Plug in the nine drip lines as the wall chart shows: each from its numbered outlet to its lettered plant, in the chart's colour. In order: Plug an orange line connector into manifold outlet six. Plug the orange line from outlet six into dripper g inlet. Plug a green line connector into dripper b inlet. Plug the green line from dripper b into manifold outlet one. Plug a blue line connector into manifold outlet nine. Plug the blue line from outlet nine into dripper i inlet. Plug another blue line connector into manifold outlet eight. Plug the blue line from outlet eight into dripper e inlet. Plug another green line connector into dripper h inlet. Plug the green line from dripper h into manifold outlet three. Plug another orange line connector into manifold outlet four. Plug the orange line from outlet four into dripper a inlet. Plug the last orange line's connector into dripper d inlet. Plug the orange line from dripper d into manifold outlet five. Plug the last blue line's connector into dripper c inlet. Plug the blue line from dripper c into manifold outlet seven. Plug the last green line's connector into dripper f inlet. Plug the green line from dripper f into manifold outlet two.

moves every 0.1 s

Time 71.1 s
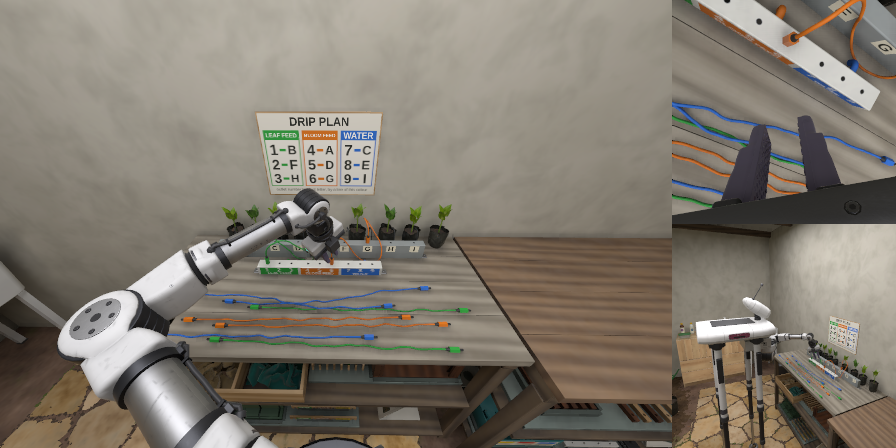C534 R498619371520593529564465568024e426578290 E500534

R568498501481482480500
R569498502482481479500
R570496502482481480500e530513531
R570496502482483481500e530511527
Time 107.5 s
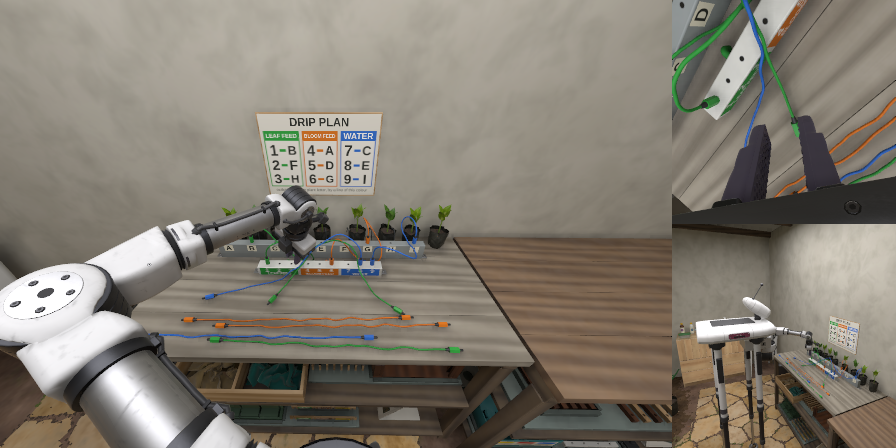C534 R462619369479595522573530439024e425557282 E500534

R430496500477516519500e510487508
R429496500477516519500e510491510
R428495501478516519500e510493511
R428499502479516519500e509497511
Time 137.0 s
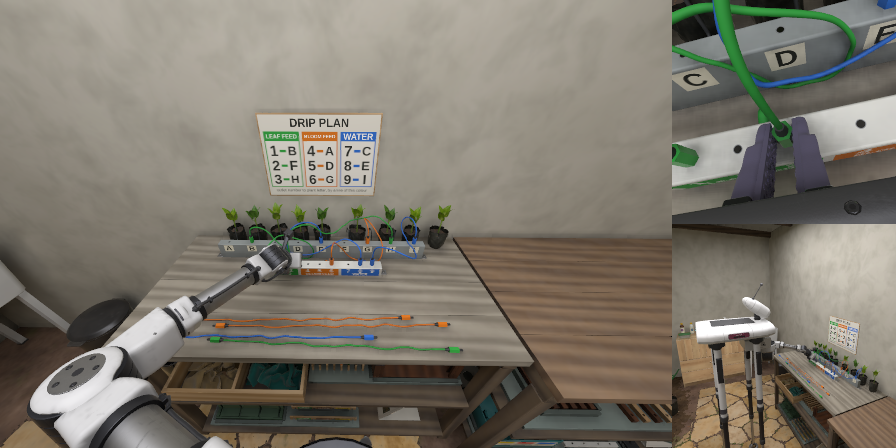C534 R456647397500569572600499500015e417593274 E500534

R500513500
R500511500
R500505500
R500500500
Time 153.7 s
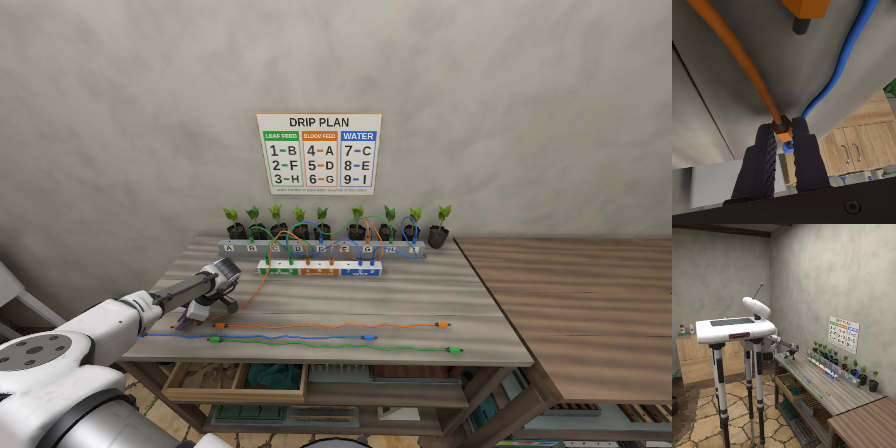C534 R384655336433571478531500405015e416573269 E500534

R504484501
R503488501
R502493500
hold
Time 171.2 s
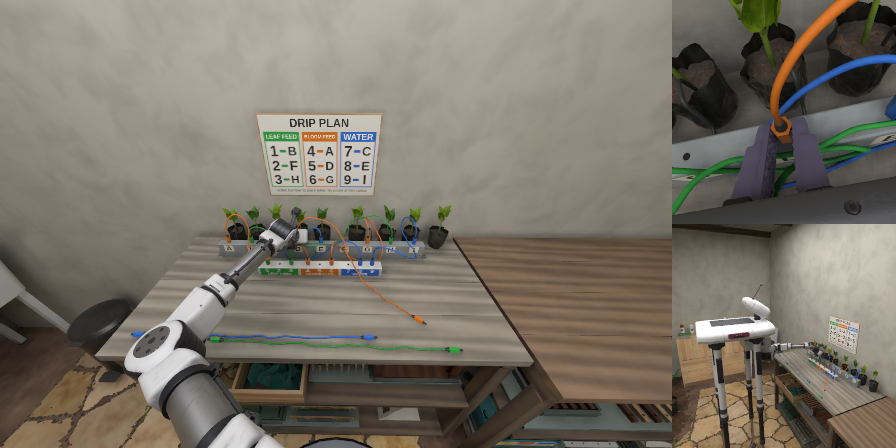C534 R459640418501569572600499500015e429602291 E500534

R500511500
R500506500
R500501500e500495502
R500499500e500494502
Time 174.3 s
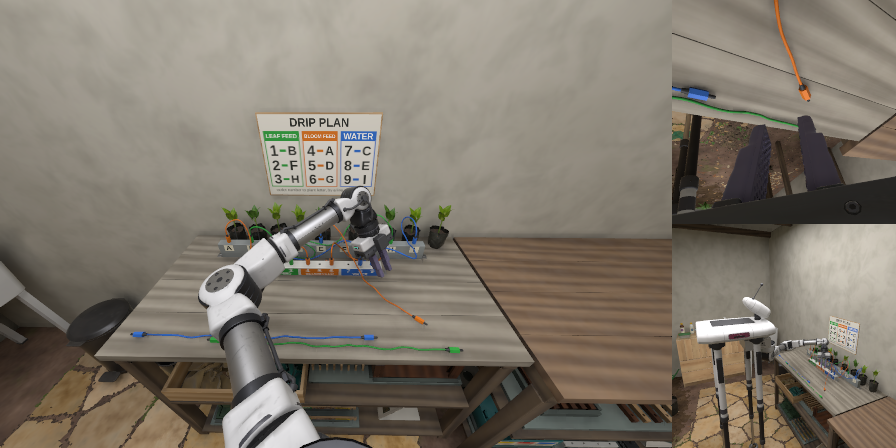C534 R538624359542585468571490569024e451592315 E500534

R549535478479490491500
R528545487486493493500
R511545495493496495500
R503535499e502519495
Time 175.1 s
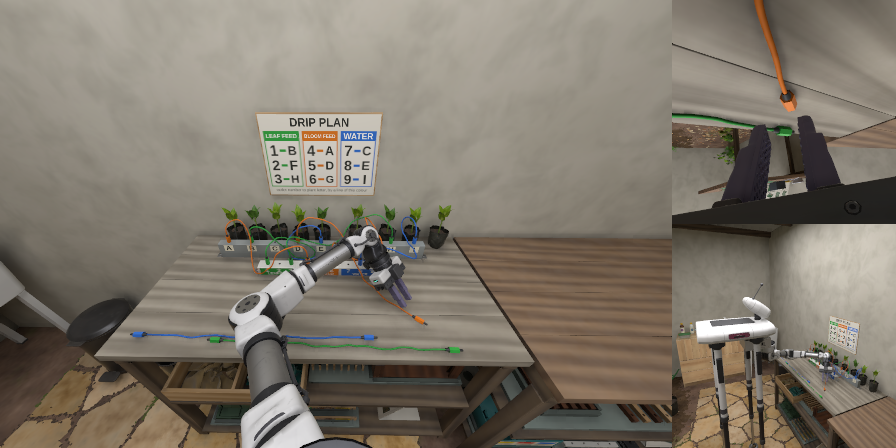C534 R552647352555570455563500578024e458611314 E500534

hold
R507503496
R515506490500499500500
R520512486500498500500
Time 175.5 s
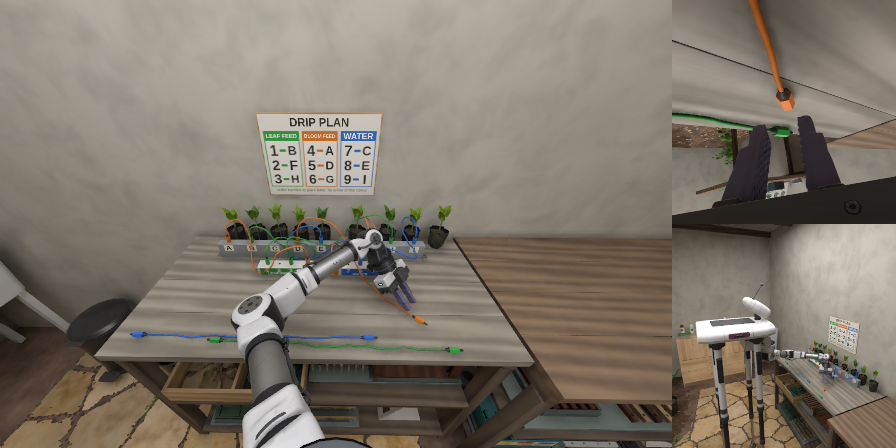C534 R556649350556570456562500578024e458613314 E500534

R520516486500497500500
R516518489
R510518493e504507499
R504515497
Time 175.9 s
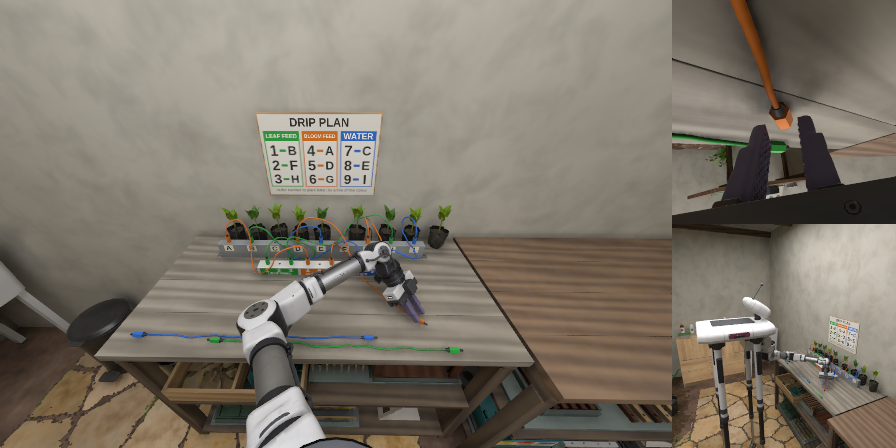C534 R563656346557570457560500580024e460617313 E500534

R501510499
R500505500
hold
hold
R500500500500500500476
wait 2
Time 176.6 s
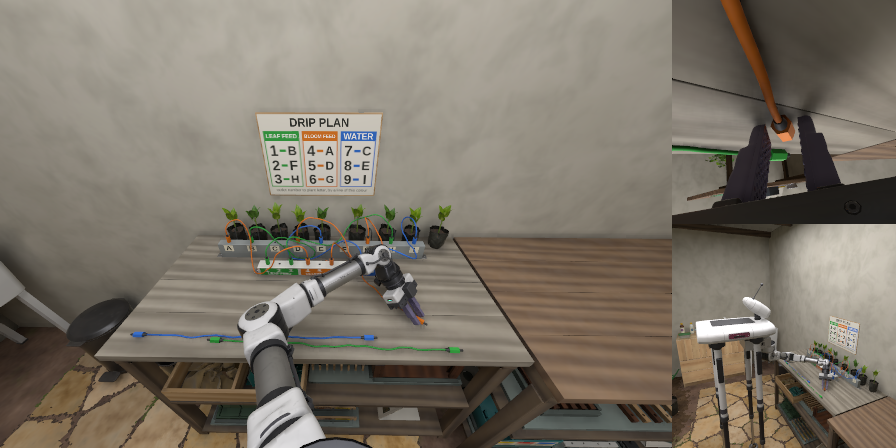C534 R563658345557570457560500580024e461618313 E500534

hold
hold
hold
R499497500
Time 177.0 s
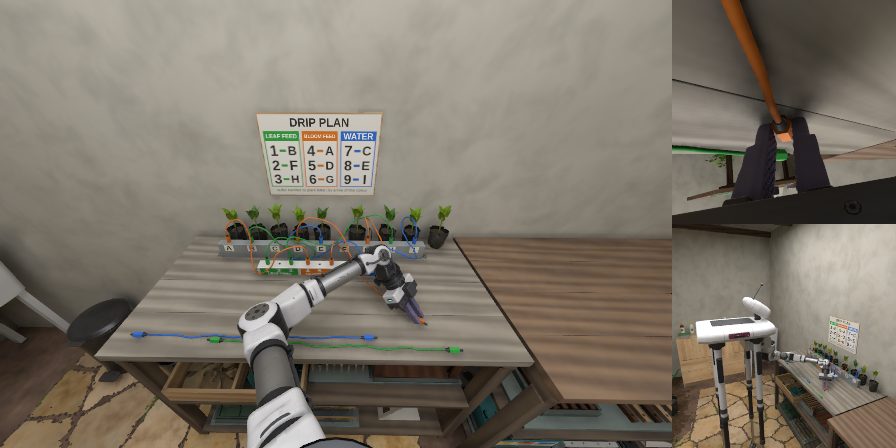C534 R563658345557570457560500580014e461618313 E500534

R499493501
R498488502
R497484503
R496484503
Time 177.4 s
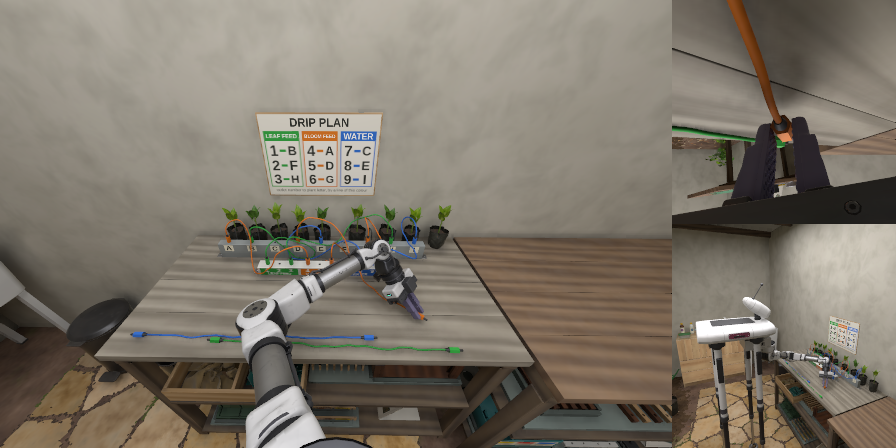C534 R562653346557570457560500580014e460616314 E500534

R497486502
R498490501
hold
hold
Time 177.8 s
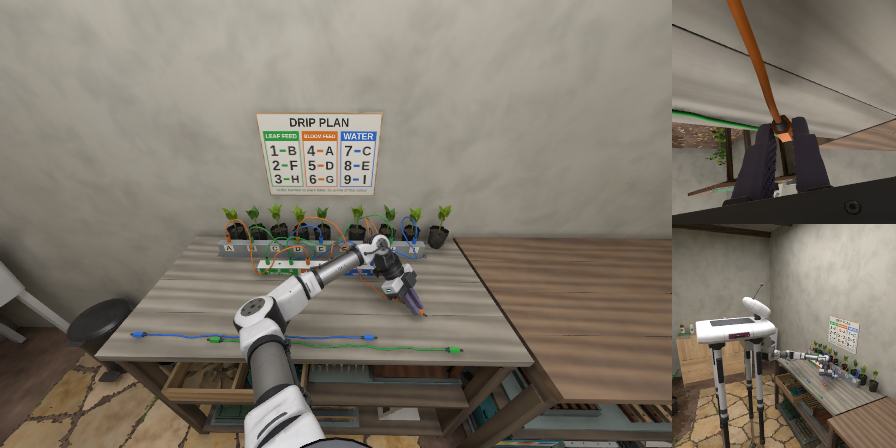C534 R561649347557570457560500580014e459614314 E500534

hold
R500486500e498490503
R499471501501501501500
R492457504506503503500
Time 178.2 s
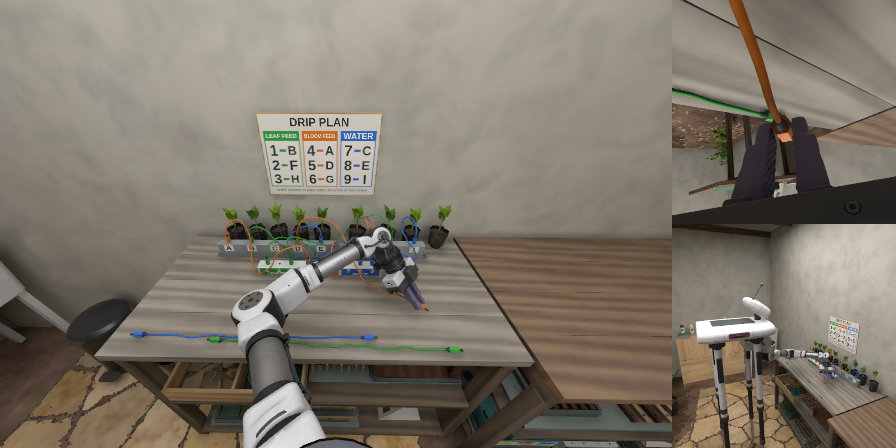C534 R560641347555572458561500579014e459610315 E500534

R482451508512506506500
R464456517519509509500e485454502
R449467525524512511500e480454496
R442475529527514513500e477460490
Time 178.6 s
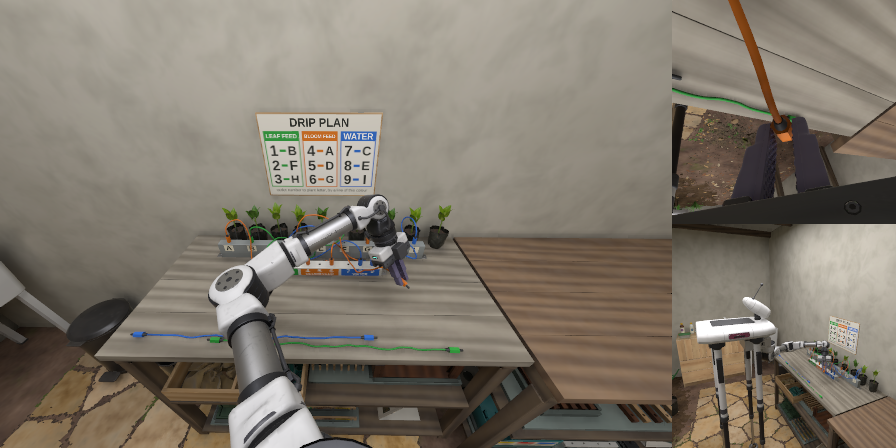C534 R543624355539589475573487567014e453593316 E500534

R442480529528514514500e475465486
R443482529528514514500e473469481
R444482530528514514500e473474478
R445481530529514514500e473477475
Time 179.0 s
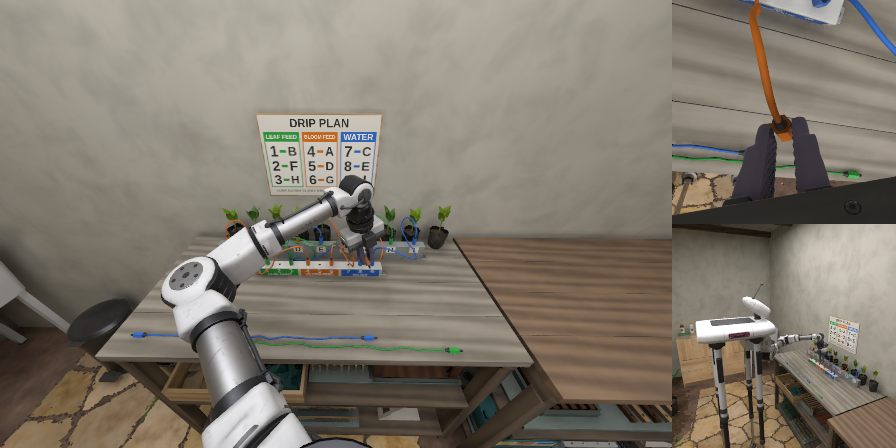C534 R518616367517598510588481543014e442579308 E500534

R446481530529514513500e472483471
R445480530528514513500e471489468
R444484531528513513500e471499466
R447499534528513513500e472509465
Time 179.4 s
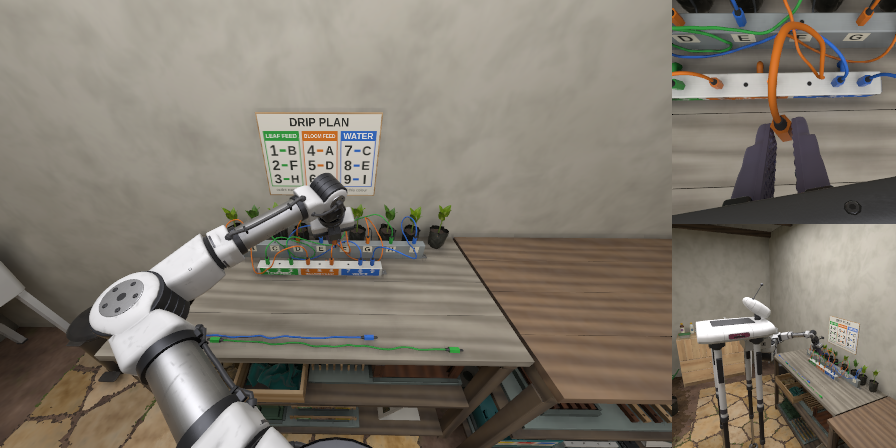C534 R494608381504588548598487516014e429575294 E500534

R454519535526513512500
R470541530521510510500
R487555522516507507500
R498557515509504503500e500538496
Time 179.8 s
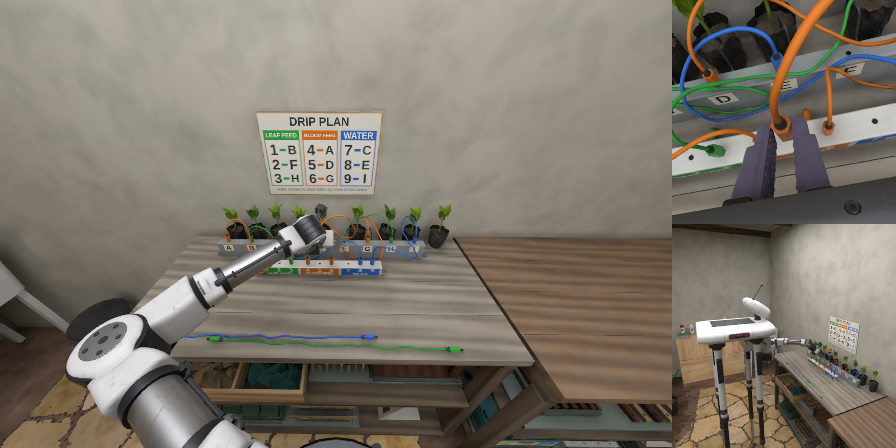C534 R482626392500572570600500500014e422588284 E500534

R502551511e504527502
R502538508
R502524505
R500511502
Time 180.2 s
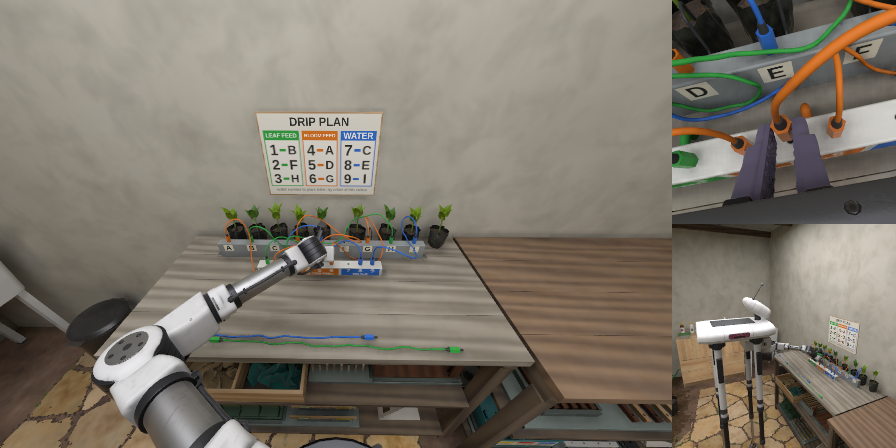C534 R483640395500571571600499500014e424597285 E500534

hold
hold
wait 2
R501504500
R501507500501500500500
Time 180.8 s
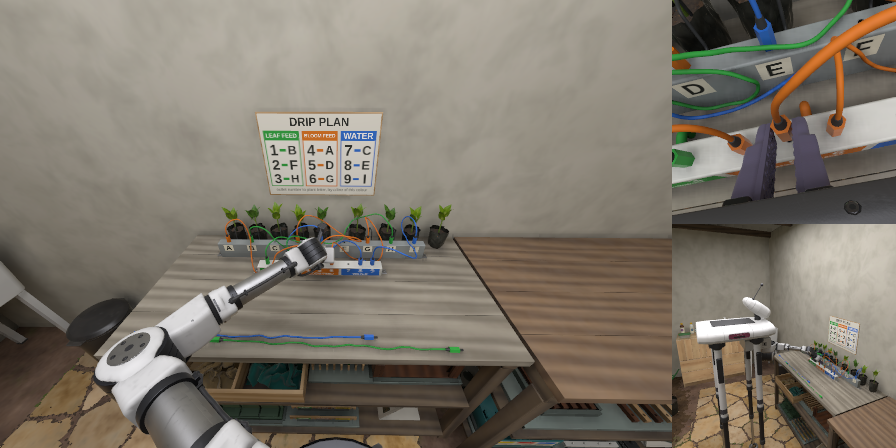C534 R483641395500571571600499500014e424598285 E500534

R500507501
R500507500
R500509500
R500511500
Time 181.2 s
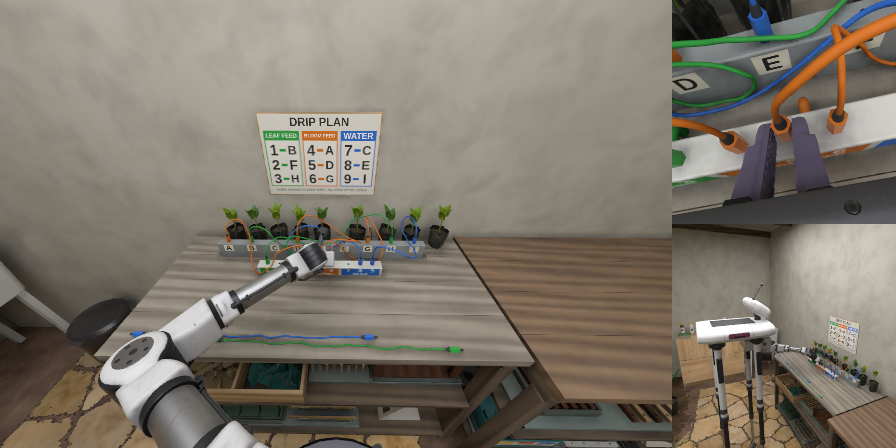C534 R483644395500570571600500500015e424601285 E500534

R500508500
hold
hold
hold
R501507500
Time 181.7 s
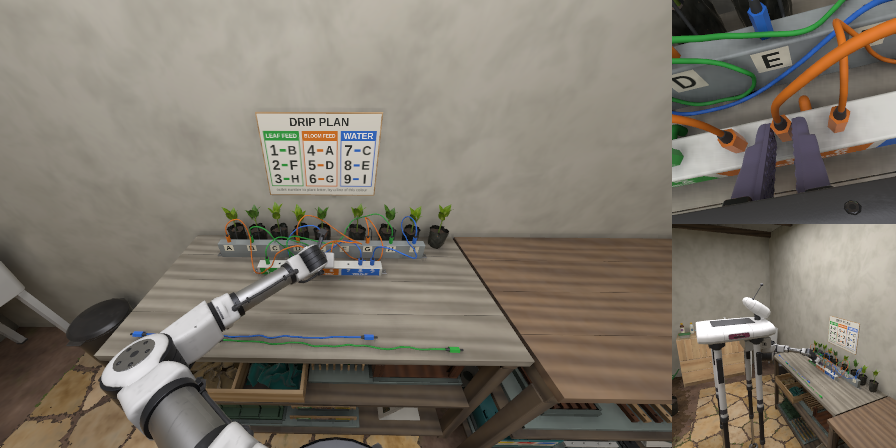C534 R483645395500570572600500500014e424602285 E500534

R501510500e501501501
R501513500
R501516500
hold
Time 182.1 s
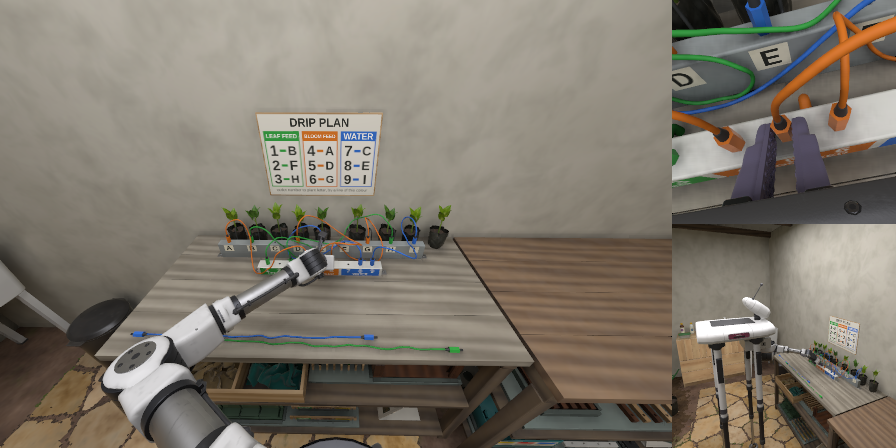C534 R483647396500568573600500500015e425604285 E500534

hold
R501506500
R501501500
R501499500
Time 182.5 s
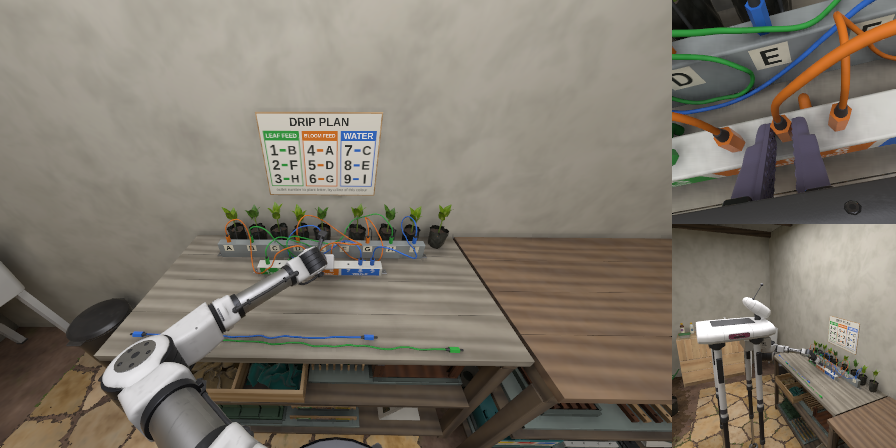C534 R483647395500570572600500500014e425603284 E500534

hold
hold
R501499500500500500512
hold
hold
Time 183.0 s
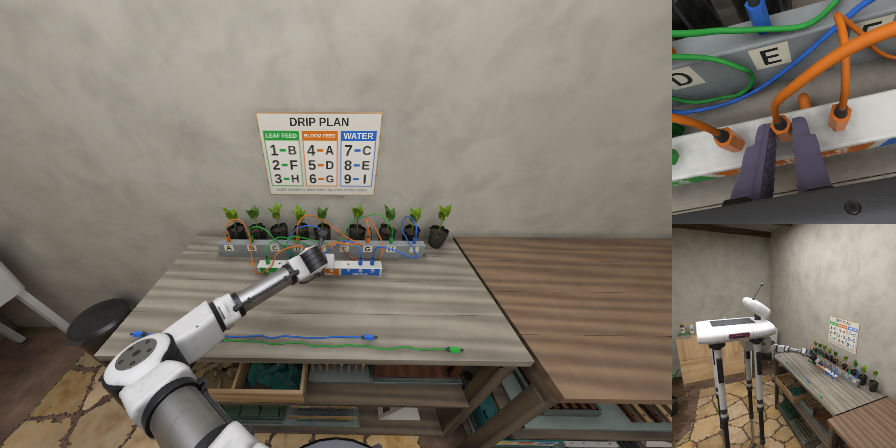C534 R483647395500570571600500500023e425603285 E500534

hold
hold
hold
R499494495
R499483487e493489492
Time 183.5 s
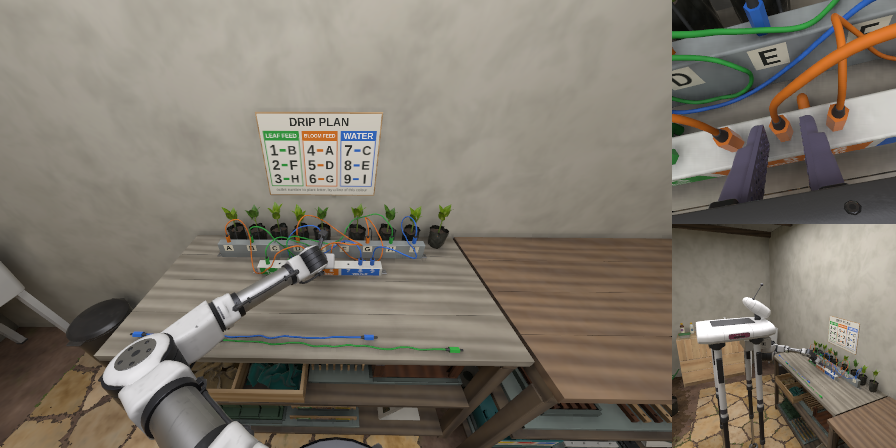C534 R483646394500570571600500500026e424602284 E500534

R499469477e489481487
R499456468499501500500e486474482
R493452461496504504500e484462477
R482456456490510510500
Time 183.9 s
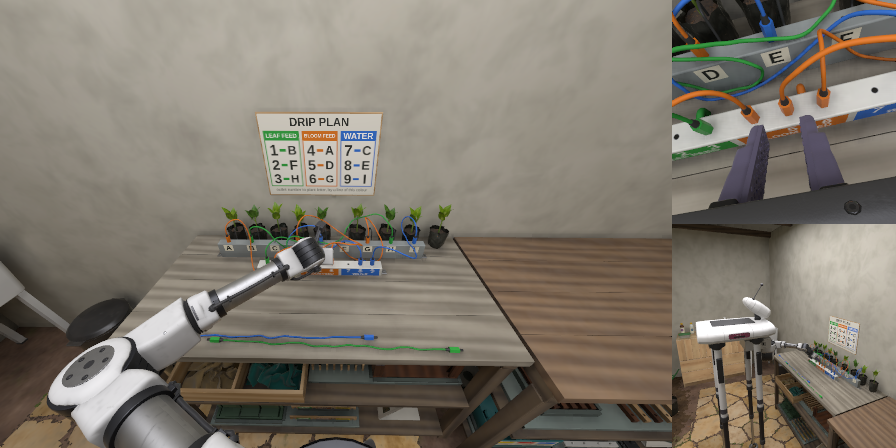C534 R482629381500572570600502498026e418591277 E500534

R466469457485515515500
R449486462482517518500
R438500468481518519500
R434508472480520520500e496475472
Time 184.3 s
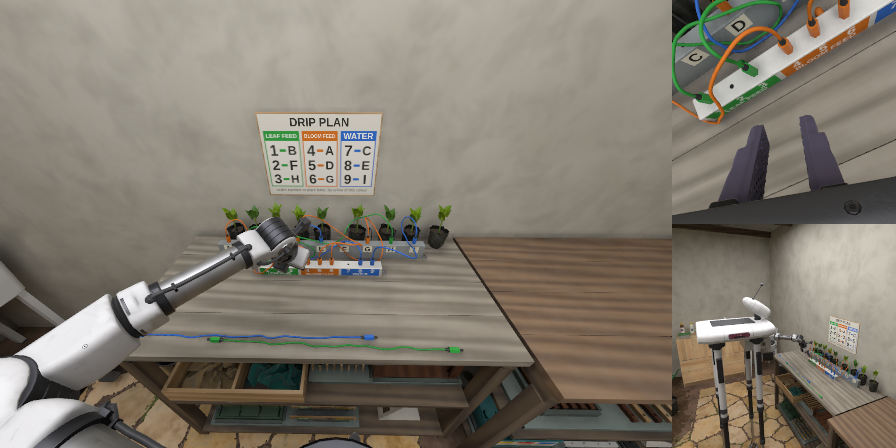C534 R462621365495586551593522472026e414573261 E500534

R432512474479520520500e499476479
R433512475479520520500e501479486
R434511475480520521500e502481490
R434510476480520521500e503482493
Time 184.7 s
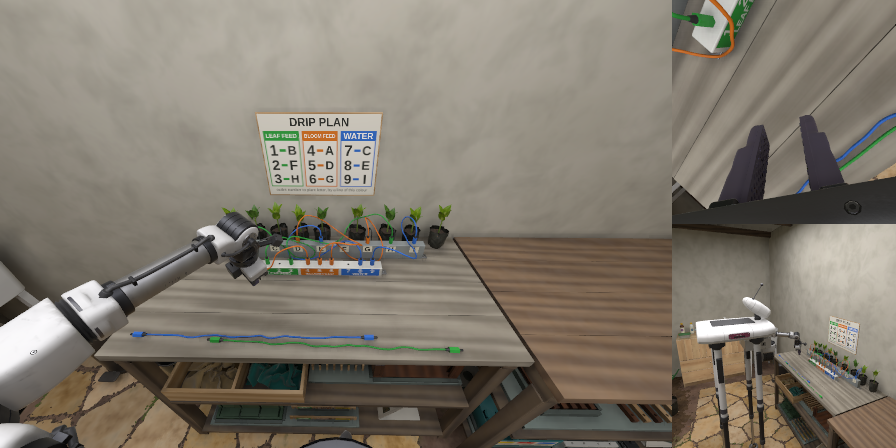C534 R434626353480594527571533437026e414565254 E500534

R433510477480520521500e503484494
R433510477480520521500e503486495
R432509477480520521500e503486496
R431508477481520521500e503488496
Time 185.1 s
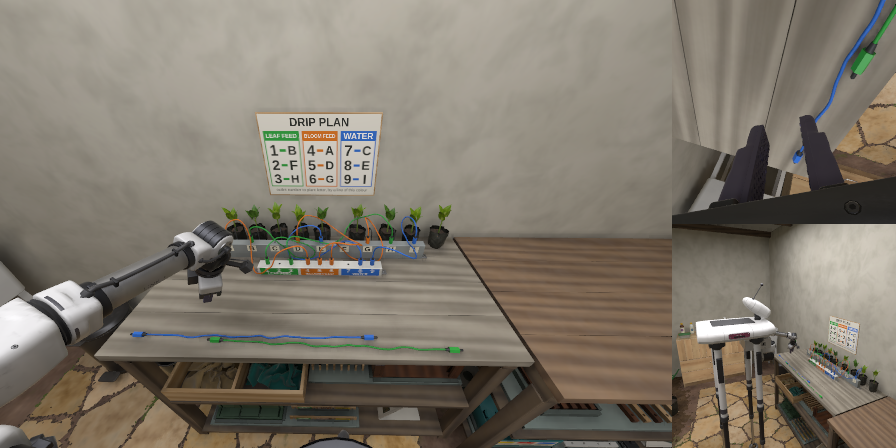C534 R405630342457590508538526411026e415558251 E500534

R431509478482519520500e502492495
R431511478482518519500e500498494
R438517481484516517500e499502497
R451526485488513514500
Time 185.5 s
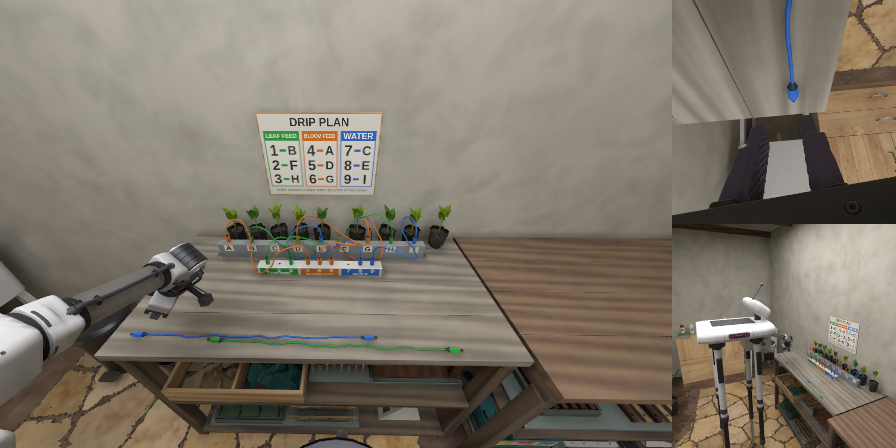C534 R376635332436577500508507401026e415557249 E500534

R470530492492509509500
R487528497497504504500
R498520500
hold
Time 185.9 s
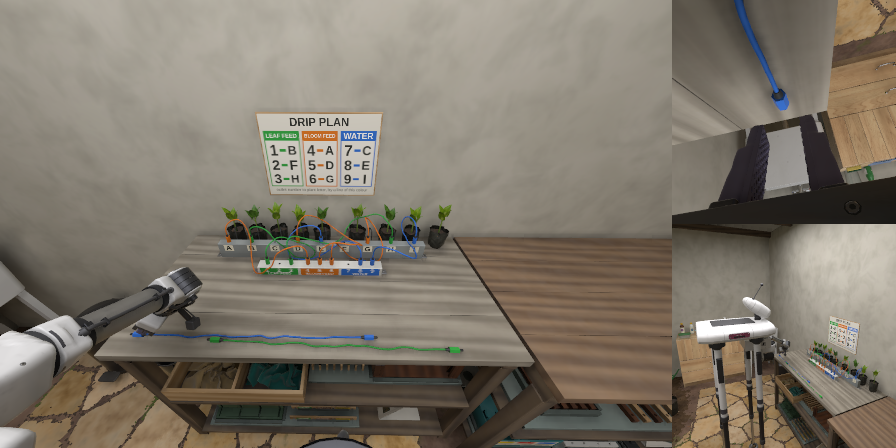C534 R368646330430571500500499400026e413563250 E500534

R501502501
hold
hold
hold
R492503501
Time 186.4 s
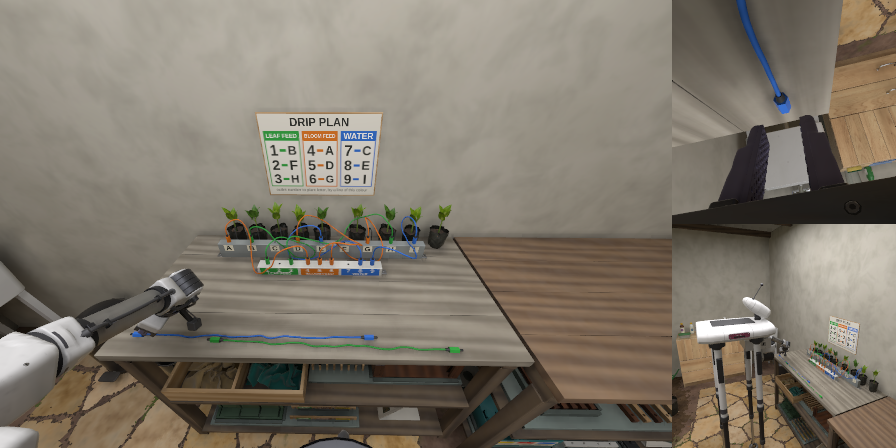C534 R368647330430571500500500400026e413563251 E500534

R482507501
R476512501
R476516502
R482519502
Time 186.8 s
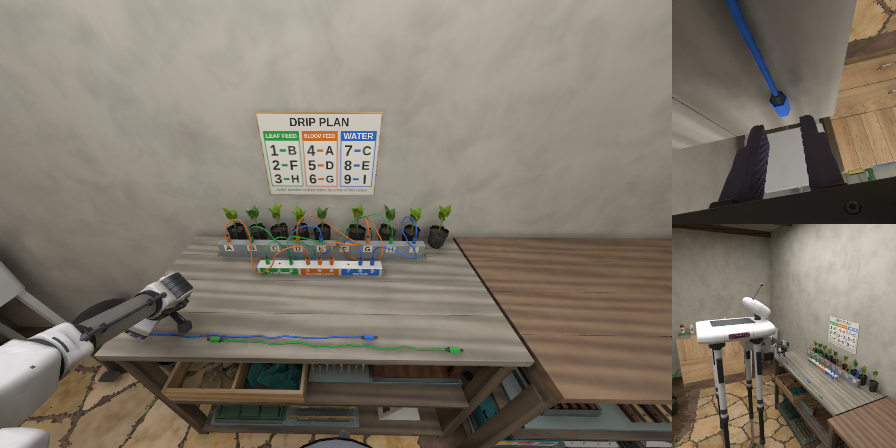C534 R359652330430571500500500400026e412568252 E500534

R490519501e499511506
R495514500
R499509500
R500505500
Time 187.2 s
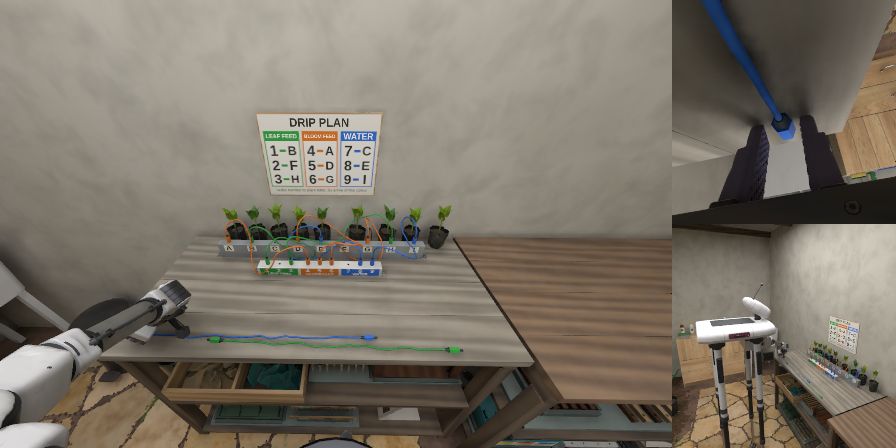C534 R356658330430571500500500400026e412573254 E500534

hold
R500501500500500500473
hold
hold
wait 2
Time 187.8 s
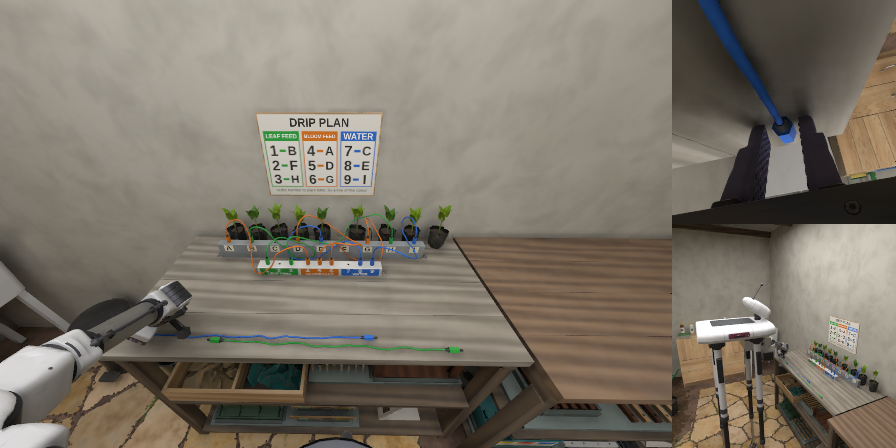C534 R356658331430571500500500400017e412573254 E500534

hold
R500500499
R500496499
R502491499
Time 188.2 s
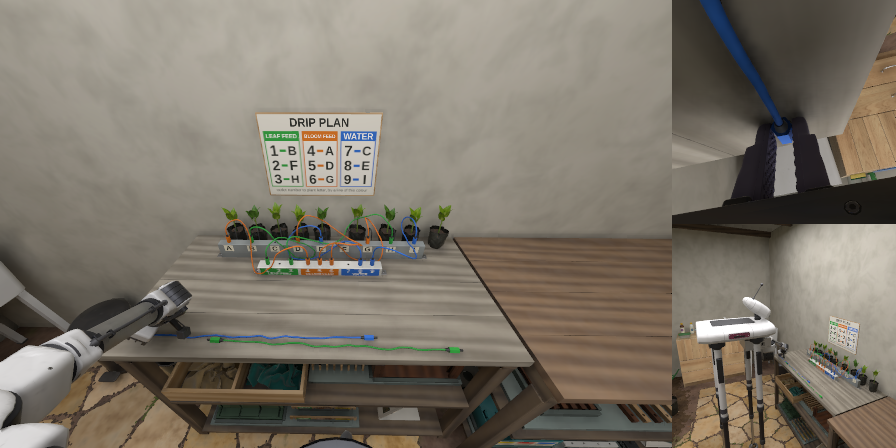C534 R356658330430571500500500400015e412572253 E500534

R503485500
R504483500
R504484500
R503487500
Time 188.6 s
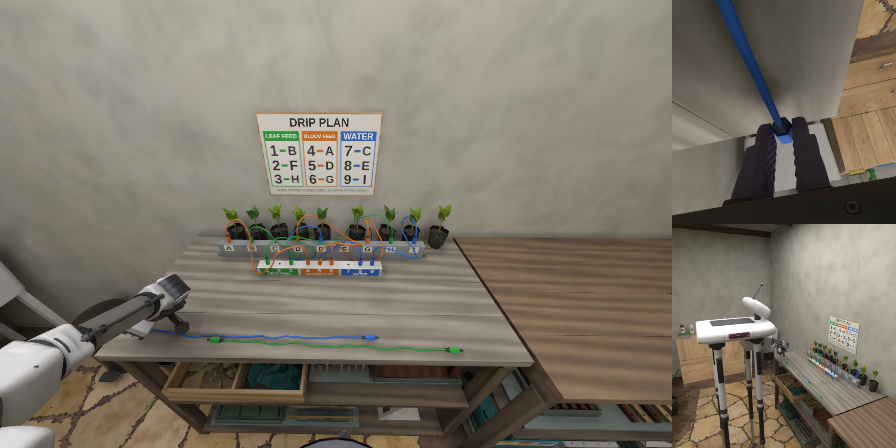C534 R358651330430571500500500400015e412568252 E500534

hold
R501498500
hold
hold
R500486501
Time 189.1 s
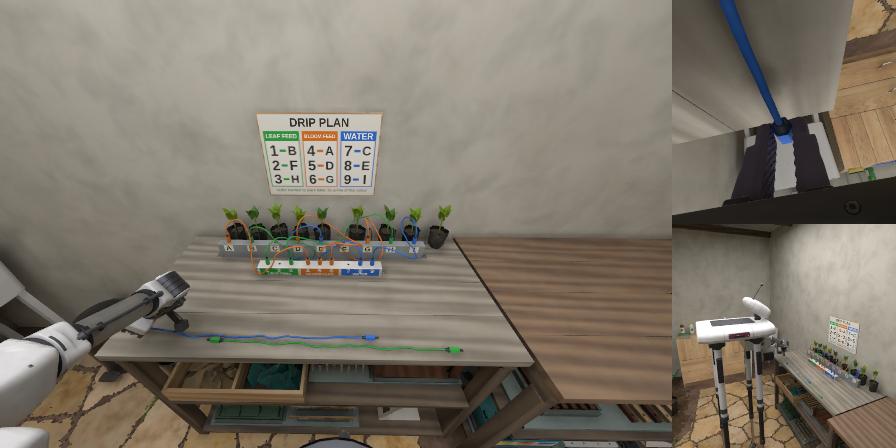C534 R358650330430571500500500400015e413567251 E500534

R502472502501499499500
R515463510506494494500e505480500
R530462520511488489500e506481505
R543465530514484484500e505488511
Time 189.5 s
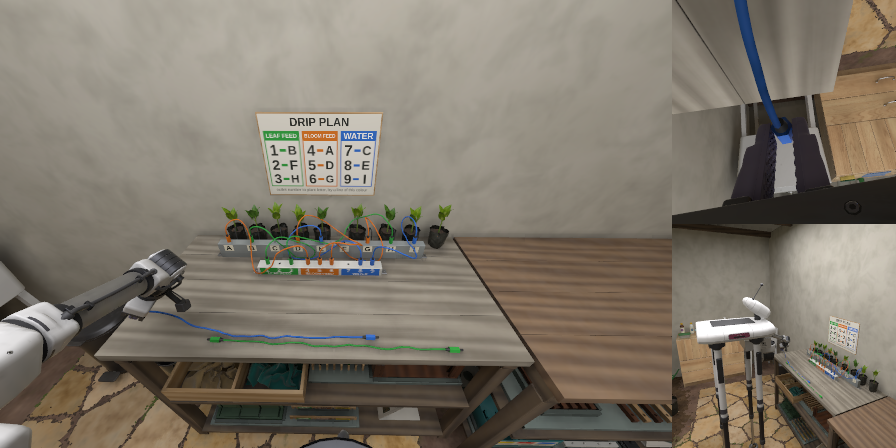C534 R365635335436576501509509401015e414559251 E500534

R549469535516482482500e504494514
R550473538518481481500e503500516
R550476540519481480500e502504516
R548479541519481480500e501508517
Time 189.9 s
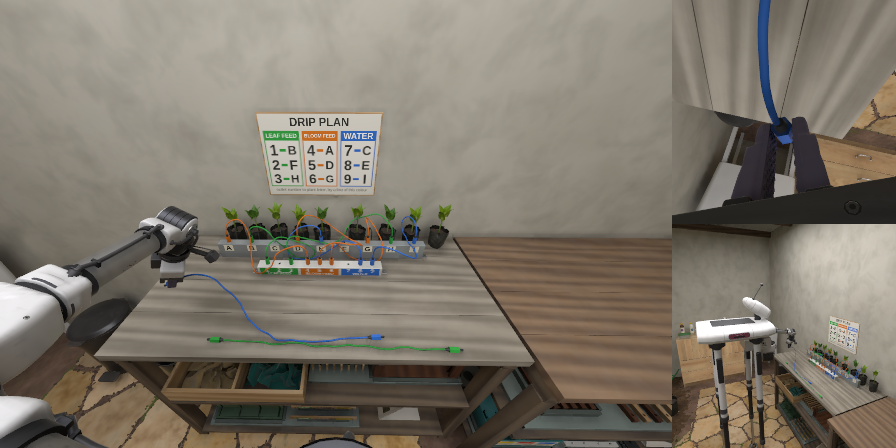C534 R386623351458590509541527413015e416558258 E500534

R546481543519481480500e502508518
R544483544519481480500e502510519
R543484546519481480500e503510520
R542485549519481480500e504511521
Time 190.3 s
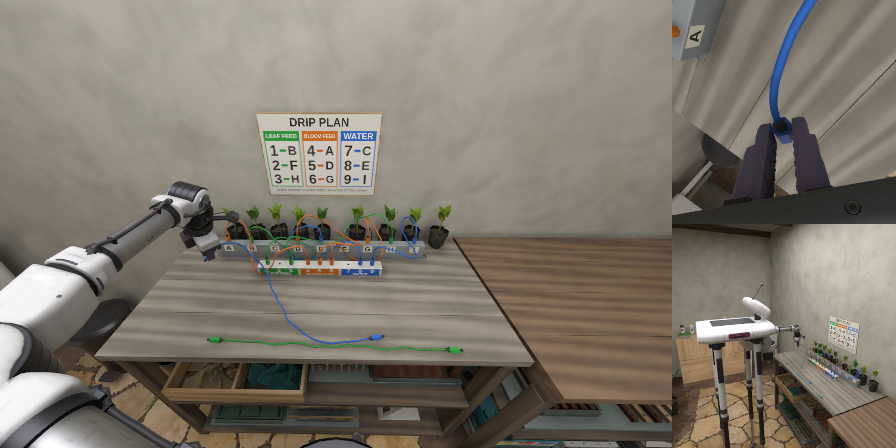C534 R405615371481594526572532438015e417562266 E500534

R541487550519480480500e504514521
R540488553519480480500e505516521
R541489555519481481500e507515523
R541493556519481481500e509516526
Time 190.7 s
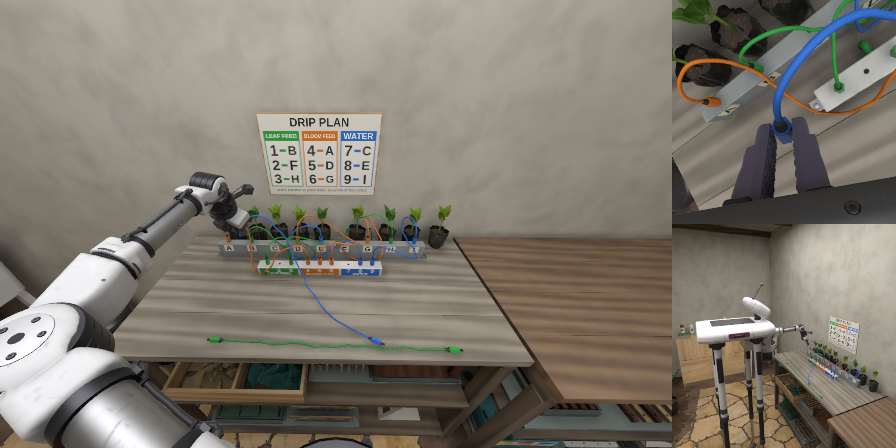C534 R423610394497587549593520471015e420568276 E500534

R539502555519482482500e509519524
R530523547517484484500e507528520
R521541535514486486500e504536513
R511549520509491491500e501534506
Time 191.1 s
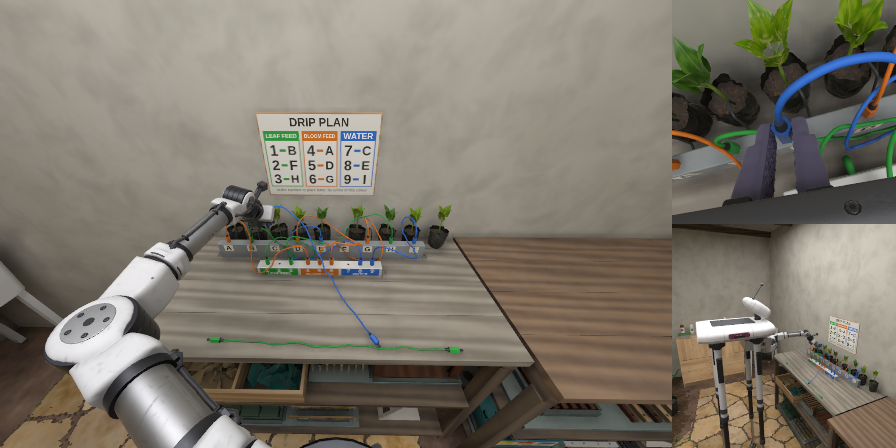C534 R435618414502573568600500498015e423580285 E500534

R504547508e501526502
R500536502
R499523501
R499510501
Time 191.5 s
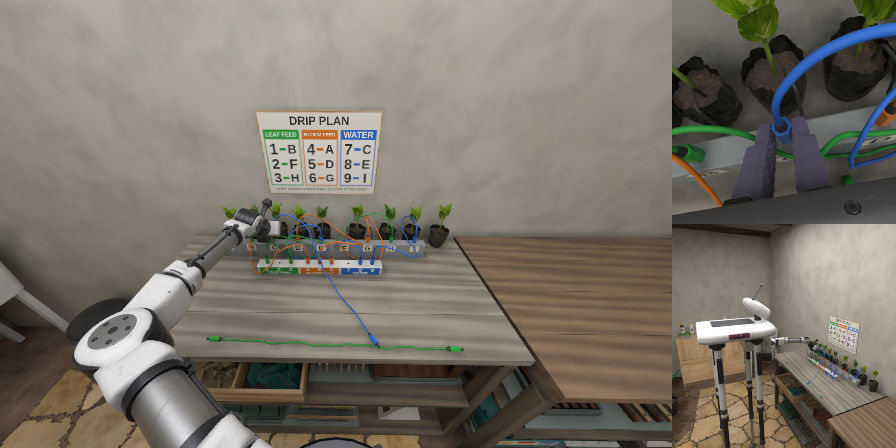C534 R437632417502571571600497500015e423587286 E500534

R500504500
hold
hold
hold
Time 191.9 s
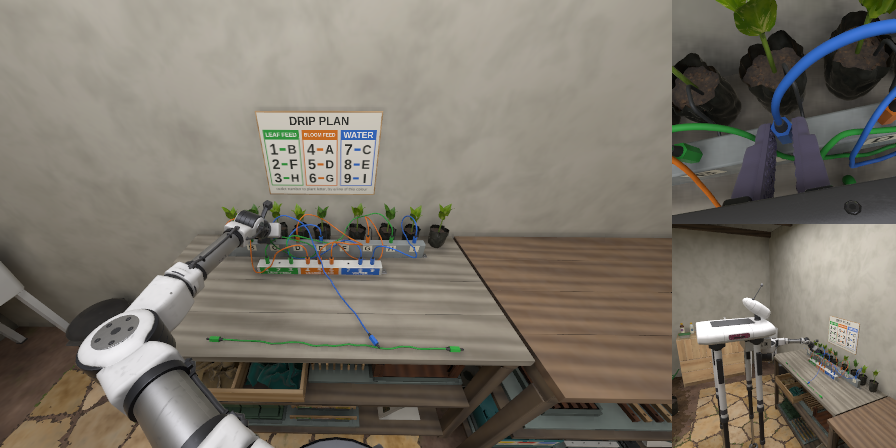C534 R437633417501571571600498500015e424588287 E500534

hold
R499501502501500501500
R498502503
R499504502501500500500
R500505501
